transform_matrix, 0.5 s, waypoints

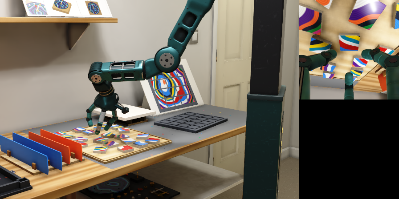R 519 35 69, 34 -3 -94, 55 82 17, 56, tips 0 -36 152, 31 18 152, -32 18 152. Base. Camera -217 1375 479, 35 -92 -19, -93 -36 0
matrix: -0.760 0.553 0.342 0.519 0.578 0.815 -0.035 0.035 -0.298 0.171 -0.939 0.069; gripper: 0.056; thumb: 0.000 -0.036 0.152; index: 0.031 0.018 0.152; middle: -0.032 0.018 0.152
base: 0.000 0.000 0.000

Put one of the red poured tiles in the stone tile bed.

matrix: -0.755 0.559 0.343 0.520 0.584 0.811 -0.038 0.036 -0.300 0.171 -0.939 0.041; thumb: 0.000 -0.037 0.152; index: 0.031 0.019 0.153; middle: -0.032 0.019 0.152
